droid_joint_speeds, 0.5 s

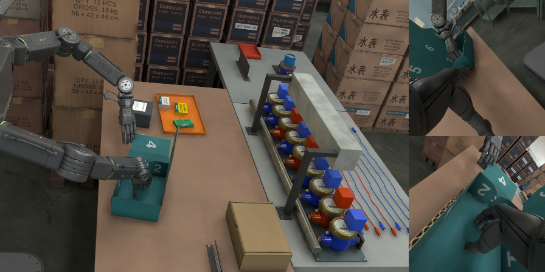R joints 79 16 -115 61 127 -30 -52, 575 -9 855, 0 0 -100, 29 96 0, 41, tips 12 11 105, 18 67 106, 3 62 105, -10 61 103, -23 63 92. L joints 84 55 -112 78 132 -50 -81, 518 281 903, 0 3 -100, -15 99 3, 81, tips 12 31 89, 18 -110 90, 3 -111 91, -10 -113 86, -26 -107 68. Torso joints 788. Base. Camera 424 -1370 2053, 21 81 -55, 97 -14 18

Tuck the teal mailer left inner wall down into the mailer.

[0.00, 0.00, -0.01, 0.01, 0.00, 0.01, 0.01, 0.73, 0.002, 0.014, -0.003, -0.001, -0.012, -0.001, 0.000, -0.005, -0.002, 0.000, 0.000, 0.000, 0.000, 0.000, 0.000, -0.01, 0.13, -0.01, 0.12, -0.05, 0.00, -0.04, 0.00, 0.000, 0.000, 0.000, 0.000, 0.000, 0.000, 0.000, 0.000, 0.000, -0.001, 0.004, 0.005, 0.001, 0.002, 0.004, 0.000, 0.000, 0.000, 0.000]
